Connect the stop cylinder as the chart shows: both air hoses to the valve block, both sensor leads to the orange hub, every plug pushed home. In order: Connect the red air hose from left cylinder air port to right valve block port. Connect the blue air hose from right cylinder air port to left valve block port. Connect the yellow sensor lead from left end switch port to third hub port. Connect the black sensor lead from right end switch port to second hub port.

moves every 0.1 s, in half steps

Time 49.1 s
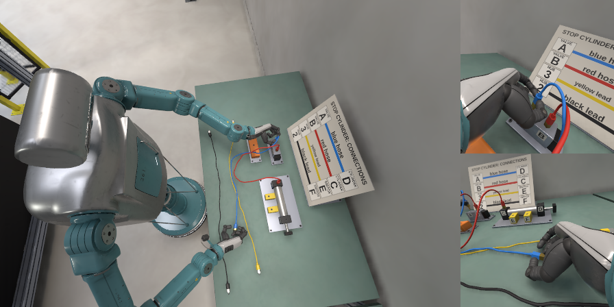C568 R495749262509567574599500488014t517526607i517568608m506543574e417687187 L548731360574550455447502415003t519466607i520442608m506454563e437696393

R501462501474502505500e528456483
R501466501469502507500
R500478500464502508500
R499490501461502508500
R500496503463502507500
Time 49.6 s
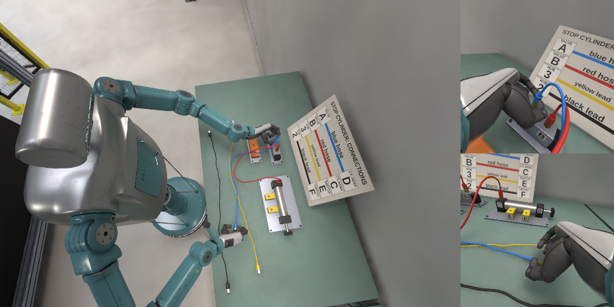C568 R495744261506587550599502485014t517526607i517568608m506543574e424679185 L548731360574550455447502415003t519466607i520442608m506454563e437696393

R501498504463502507500
R503498503460502507500
R501498504460502507500
R501500504461502508500
R501502501461504508500
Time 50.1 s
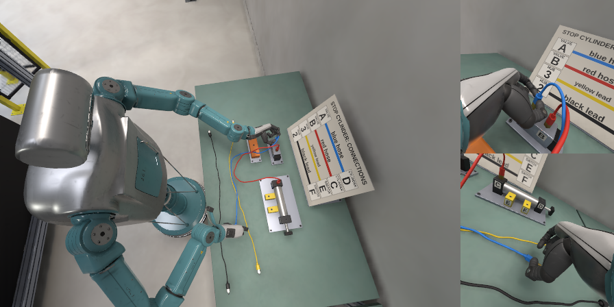C568 R495744261500599517598503483014t517526607i517568608m506543574e433685192 L548731360574550455447502415003t519466607i520442608m506454563e437696393

R501502501461504508500
R503502503461502508500
R501504504460502507500e543516550
R501504501460502507500
R501504501463502507500
